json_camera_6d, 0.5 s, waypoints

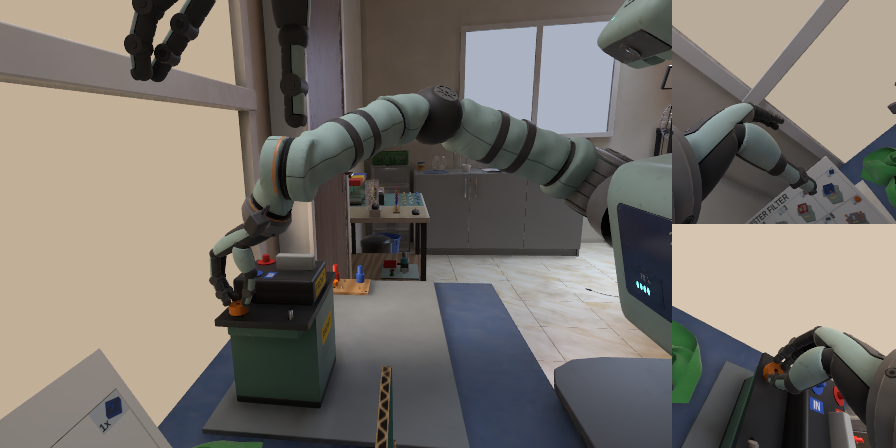R -137 102 568, 5 98 21, -89 -5 46, 14, tips 13 26 105, 20 53 106, 5 52 104. L -72 -87 261, -30 92 26, 94 33 -7, 81, tips 13 10 103, 18 -89 104, 3 -90 105. Base. Camera 413, -4 -98 -22
{"right": {"position": [-0.137, 0.102, 0.568], "rotation": [-0.455, 0.212, -0.865, -0.889, -0.053, 0.455], "gripper": 0.014, "thumb": [0.013, 0.026, 0.105], "index": [0.020, 0.053, 0.106], "middle": [0.005, 0.052, 0.104]}, "left": {"position": [-0.072, -0.087, 0.261], "rotation": [0.150, -0.220, 0.964, 0.943, 0.326, -0.072], "gripper": 0.081, "thumb": [0.013, 0.010, 0.103], "index": [0.018, -0.089, 0.104], "middle": [0.003, -0.090, 0.105]}, "base": [0.000, 0.000, 0.000]}

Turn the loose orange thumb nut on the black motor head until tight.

{"right": {"position": [-0.137, 0.098, 0.569], "rotation": [-0.178, 0.220, -0.959, -0.983, 0.011, 0.185], "gripper": 0.014, "thumb": [0.013, 0.026, 0.105], "index": [0.020, 0.053, 0.106], "middle": [0.006, 0.054, 0.107]}, "left": {"position": [-0.072, -0.087, 0.262], "rotation": [0.150, -0.220, 0.964, 0.943, 0.326, -0.072], "gripper": 0.081, "thumb": [0.013, 0.010, 0.103], "index": [0.018, -0.089, 0.104], "middle": [0.003, -0.090, 0.105]}, "base": [0.000, 0.000, 0.000]}
